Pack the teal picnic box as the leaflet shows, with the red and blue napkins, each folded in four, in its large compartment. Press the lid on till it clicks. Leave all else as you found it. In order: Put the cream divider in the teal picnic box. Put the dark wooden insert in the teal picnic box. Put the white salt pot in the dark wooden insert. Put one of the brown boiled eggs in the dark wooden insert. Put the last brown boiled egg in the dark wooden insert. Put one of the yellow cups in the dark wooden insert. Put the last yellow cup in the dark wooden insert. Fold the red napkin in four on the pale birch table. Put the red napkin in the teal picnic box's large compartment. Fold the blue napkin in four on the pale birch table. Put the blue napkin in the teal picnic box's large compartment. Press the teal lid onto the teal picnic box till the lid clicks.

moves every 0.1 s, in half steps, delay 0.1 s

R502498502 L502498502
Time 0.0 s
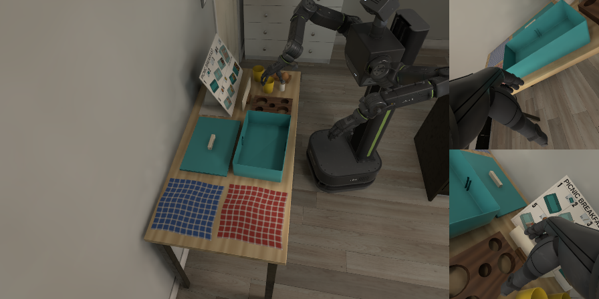C550 R541763570500600500400500491081t513490603i518589604m503590605r489590602l476588586e589707644 L606765476500600500600500509081t513510603i518411604m503410605r489410602l476412586e702703485

B501496497
B504486489
B508473478
B512460467
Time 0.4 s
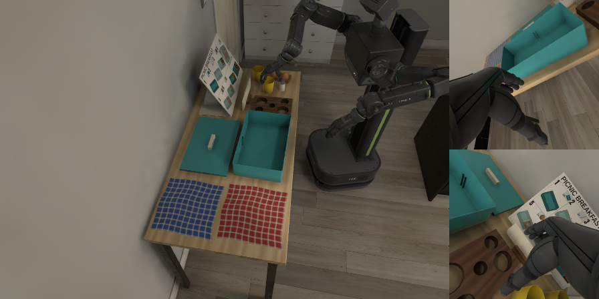C550 R540763575500600501400500493081t513490603i518589604m503590605r489590602l476588586e588707647 L603765480500600501600500507081t513510603i518411604m503410605r489410602l476412586e699703487

B514450459
B516444454
B516441451
B516441451
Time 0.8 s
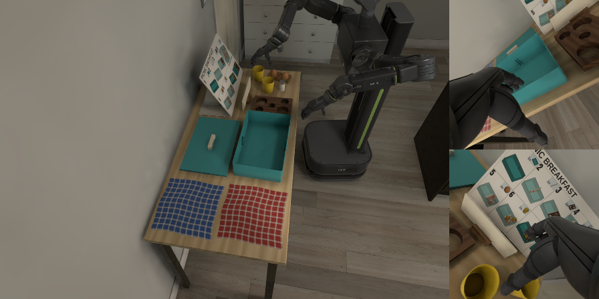C550 R530763616500600500400500505081t513490603i518589604m503590605r489590602l476588586e588707678 L580764514500600500600500495081t513510603i518411604m503410605r489410602l476412586e679703505

B515445455
R504498500 B513453462
B510464470
B507477480
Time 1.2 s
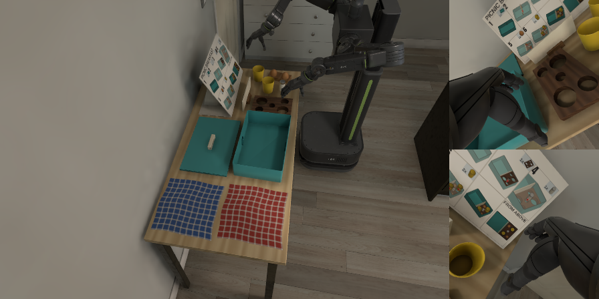C550 R526763657500600500402500518081t513490603i518589604m503590605r489590602l476588586e591707711 L563764549500600500598500482081t513510603i518411604m503410605r489410602l476412586e659703529

B503490491
hold
hold
hold
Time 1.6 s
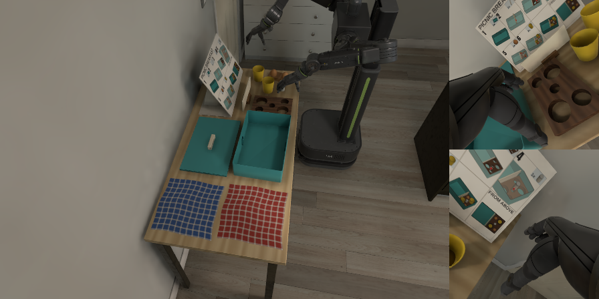C550 R526763663500600500402500520081t513490603i518589604m503590605r489590602l476588586e593707721 L561764555500600500598500480081t513510603i518411604m503410605r489410602l476412586e654703535

hold
hold
hold
hold
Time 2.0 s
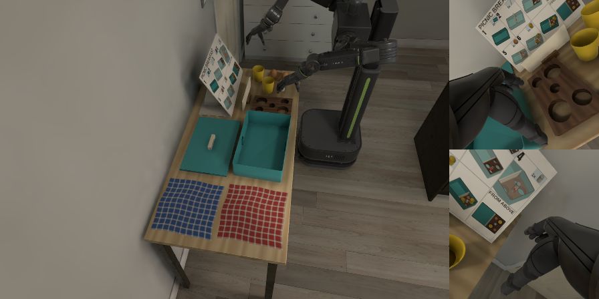C550 R526763664500600500402500520081t513490603i518589604m503590605r489590602l476588586e593707721 L560764555500600500598500480081t513510603i518411604m503410605r489410602l476412586e654703535

hold
hold
hold
hold
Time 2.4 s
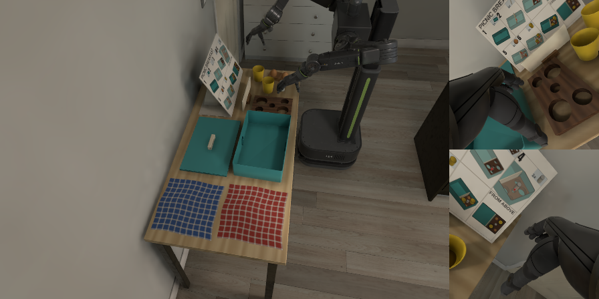C550 R526763663500600500402500520081t513490603i518589604m503590605r489590602l476588586e593707720 L560765555500600500598500480081t513510603i518411604m503410605r489410602l476412586e654703535

Lr500501500
Li501500500m501500500r500517501l501507503
Li502500500r501544490l503531505
Lm502500500r502553464l506551488
Lr502536457l505545464
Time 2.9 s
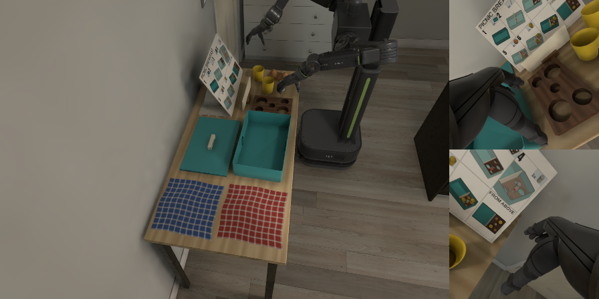C550 R526763663500600500402500520081t513490603i518589604m503590605r489590602l476588586e593707720 L560765555500600500598500480081t513510603i519411604m504410605r490431602l478424590e654703535

Ll505521461
Ll501503477
Lr500500497l500499493
L500500504t500498501i500505501m500503500r500499496l500500498
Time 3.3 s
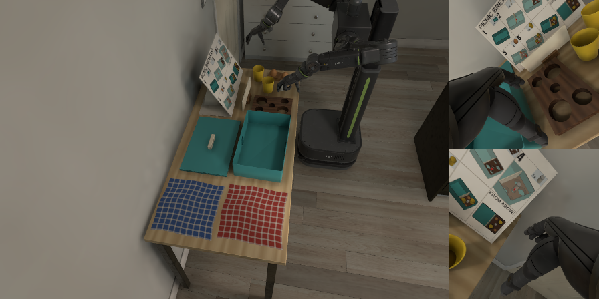C550 R526763663500600500402500520081t513490603i518589604m503590605r489590602l476588586e593707720 L560764555500600500598500480081t513511603i520411604m505410605r492467560l483467553e654703535

L485504515t500492501i500511501m500508500
L465508529500500502500t500489501i500514501m500512500
L438516548t500487500i500512500m500512500
L414524565500502504500t500488500i500511500m500512500
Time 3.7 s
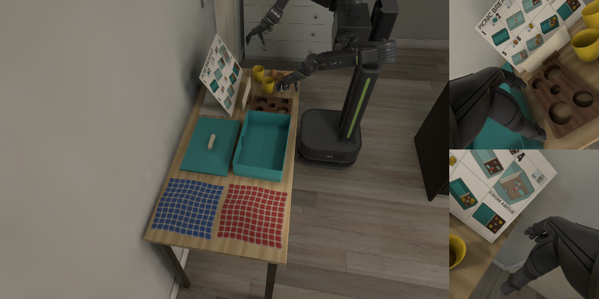C550 R526763663500600500402500520081t513490603i518589604m503590605r489590602l476588586e593707720 L558765557500600500598500480071t513503604i520422606m505418605r492466556l482467551e651703535

L401528578502502506500t500488500i500511500m500512500
L393530584502502506500t500487500i500509500m500512500e365550485
L391530586502502506500t500494500i500505500m500505500e361568489
L391530584502502508500t500496500i500503500m500505500e364562505
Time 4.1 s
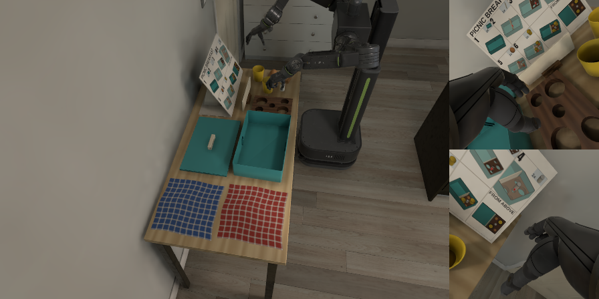C550 R526763663500600500402500520081t513490603i518589604m503590605r489590602l476588586e593707720 L543769567499600500598501479041t513488605i520436606m505433605r492466556l482467551e632706532

L391530580i500502500m500502500e367526531
L391530580502500508500t501486497i500508498m500508498r500500498l500500498
L393530582502502508500t500499500i500501500m500501500r500500499l500500499
L399530584t500501500i500498500
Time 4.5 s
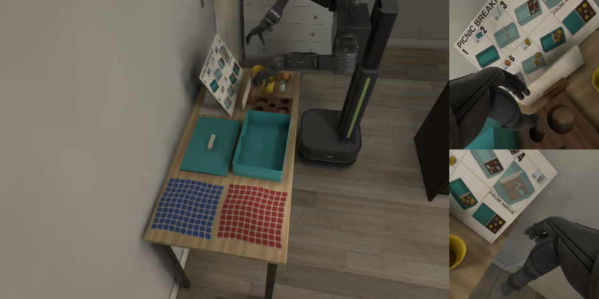C550 R526763663500600500402500520081t513490603i518589604m503590605r489590602l476588586e593707720 L525774580497600500598503478029t513482604i520440605m505439605r492466555l482467550e611711536

L417526571t499505501r500500501l500500501
L438520556504502506500
L463510535
hold
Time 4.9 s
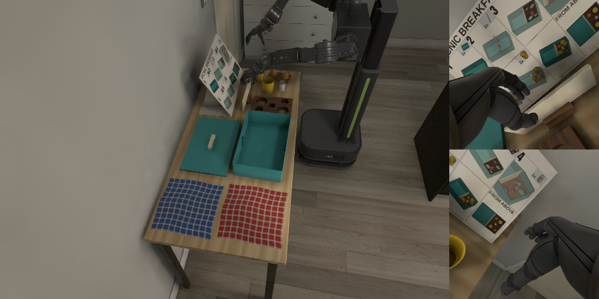C550 R526763663500600500402500520081t513490603i518589604m503590605r489590602l476588586e593707720 L510779591495600501597505477031t513482604i520439605m505439605r492466556l482467550e594707548

hold
hold
hold
hold
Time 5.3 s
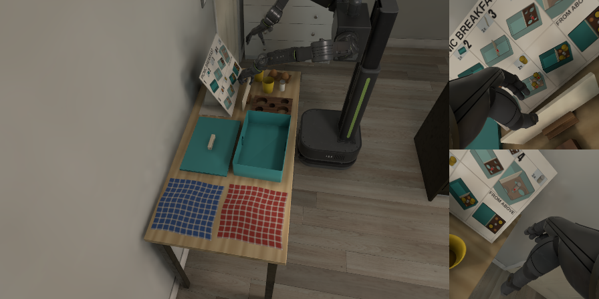C550 R526763663500600500402500520081t513490603i518589604m503590605r489590602l476588586e593707720 L508779593494600502597507477032t513483604i520438605m505439605r492466556l482467550e592707550

hold
L504498502
L506496502
hold
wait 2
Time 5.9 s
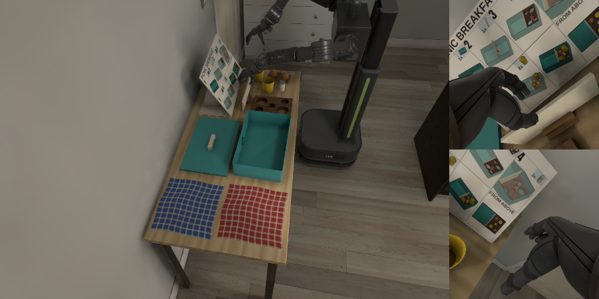C550 R526763663500600500402500520081t513490603i518589604m503590605r489590602l476588586e593707720 L508779593493600502597507477032t513483604i520438605m505439605r492466556l482467550e592707550

hold
L504518500
L504538500
L504558500
L502564502t500497500i500502500m500503500
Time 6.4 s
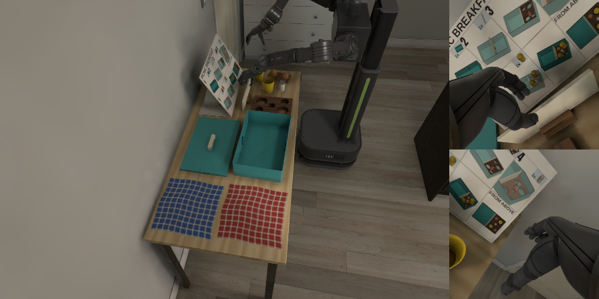C550 R526763663500600500402500520081t513490603i518589604m503590605r489590602l476588586e593707720 L508783593494600502597507477032t513483604i520438605m505439605r492466556l482467550e592708550

L504562502t500495500i500504500m500505500
L504552502t500495500i500504500m500505500
L504534502t500496500i500504500m500505500
Lt500496500i500504500m500505500
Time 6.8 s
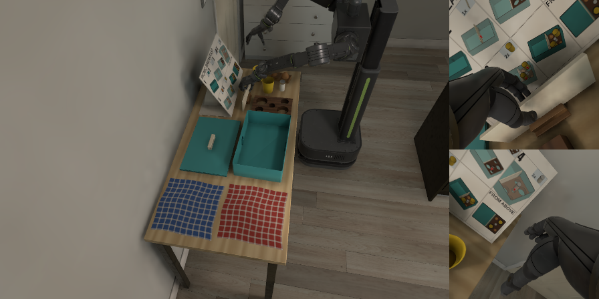C550 R526763663500600500402500520081t513490603i518589604m503590605r489590602l476588586e593707720 L508792593494600502597507477023t513478604i520442605m505443605r492466556l482467550e589712551

Lt500496500i500504500m500505500
Li500505500m500505500
Lt500496500i500505500m500505500
Lt500496500i500505500m500505500
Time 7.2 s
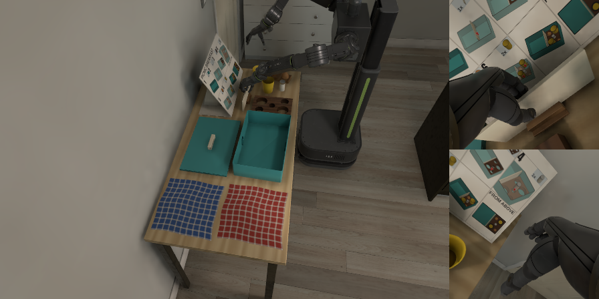C550 R526763663500600500402500520081t513490603i518589604m503590605r489590602l476588586e593707720 L508794593493600502597507477013t513474604i520448605m505450605r492466556l482467550e588713551

Lt500496500i500505500m500506500
Lt500496500i500505500m500506500
Lt500501500i500505500m500500499
Li500505500
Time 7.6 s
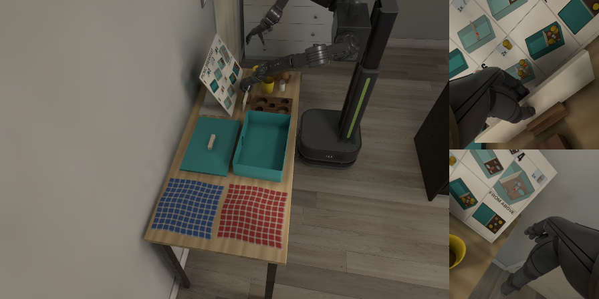C550 R526763663500600500402500520081t513490603i518589604m503590605r489590602l476588586e593707720 L508794593493600502597507477005t513472605i520453606m506454606r492466556l482467550e588713551

Lt501490497i499503498m499506497r500500499
Lt503474489i498509495m499514494r500500498l500500498
L502486502t505463480i496515491m498518490r500500497l501500498
L502462502t505462478i496517491m500519488
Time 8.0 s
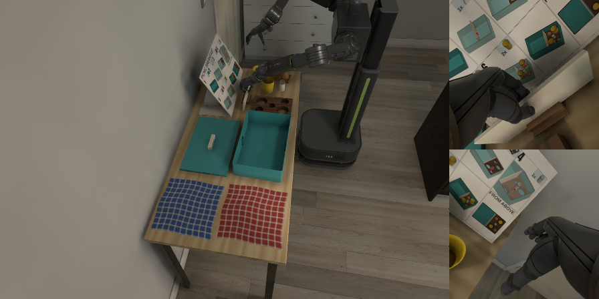C550 R526763663500600500402500520081t513490603i518589604m503590605r489590602l476588586e593707720 L508794593493600502597507477002t513471604i520455605m502456605r492466554l482467549e588713551

L502430502r500500498l501500498
L504396502r500500498
L506374492r500500498l500500498
L509364474498496500500i496518491r500500498l500500498
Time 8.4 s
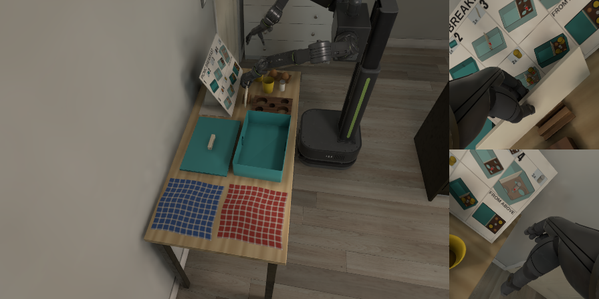C550 R526763663500600500402500520081t513490603i518589604m503590605r489590602l476588586e593707720 L508783593493600502597507477001t514470604i520455605m505456605r492466552l483467547e590709550

L514382443500490500500
L521418407500482500500r500500498l500500498
L525456377500476500500
L527482361500472498500
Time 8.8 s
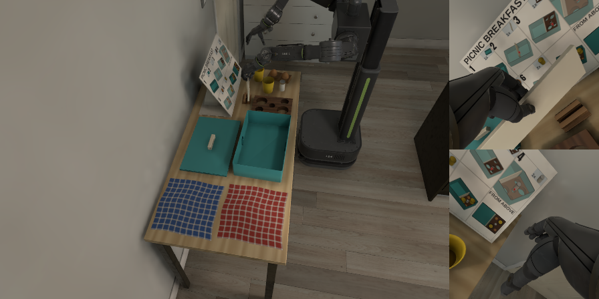C550 R526763663500600500402500520081t513490603i518589604m503590605r489590602l476588586e593707720 L510766583493600502598508483001t514469604i519454605m505456605r492467550l482467545e600705545

L527496355498470498500t503465479i497520490r500499499l500499499
L527502353498470498500
L528504351498470500500e554554454
L530504351498470500500t502465479r499499499l500499499
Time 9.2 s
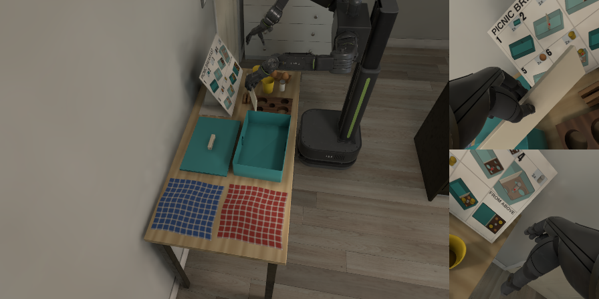C550 R526763663500600500402500520081t513490603i518589604m503590605r489590602l476588586e593707720 L514765560493600501600507499001t514469604i519454605m505456605r492466548l482466544e610712536

L530506351498468500500
L529506353498468498500
L529506355498464498500e530518487
L529506355498460498500i497519490r500499499e522498495
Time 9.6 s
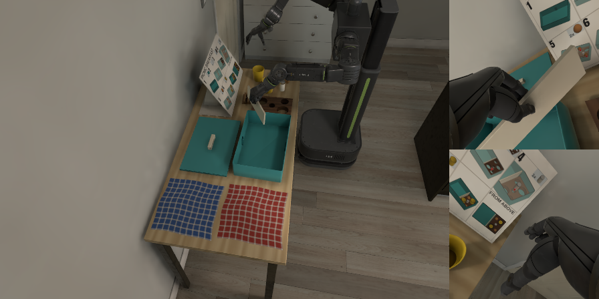C550 R526763663500600500402500520081t513490603i518589604m503590605r489590602l476588586e593707721 L518766536493600500599507516001t514469604i519454605m505456605r491465548l482465543e619721529

L531506361498454498500
L529506373498450500500
L526506391498448500500
L521506411498446500500
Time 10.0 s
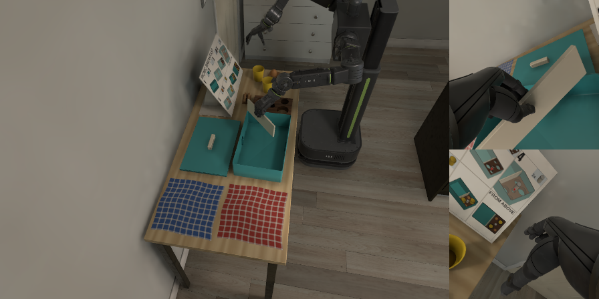C550 R526763663500600500402500520081t513490603i518589604m503590605r489590602l476588586e593707721 L522767514493600498592507539001t514469604i519454605m505456605r491464547l482465543e622720529

L517508431498446500500
L514506451498446500500t501465479
L513506465498446500500
L509504478498448500500e472486513
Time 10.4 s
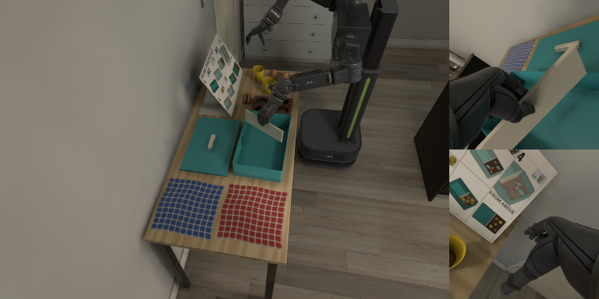C550 R526763663500600500402500520081t513490603i518589604m503590605r489590602l476588586e593707721 L524769503494600497577506564001t514469604i519454605m505456605r491464547l482465543e621719529

L507504484498454500500
L506502490498464500500
L506502496498476500500
hold
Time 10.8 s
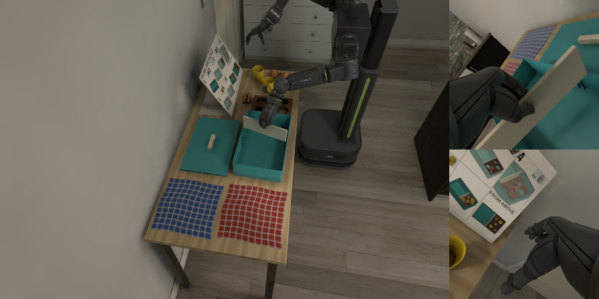C550 R526763663500600500402500520081t513490603i518589604m503590605r489590602l476588586e593707721 L525770500496600495559507580001t514469604i519454605m505456605r491464547l482465543e617717531

hold
Lt500465480m498519488
hold
hold
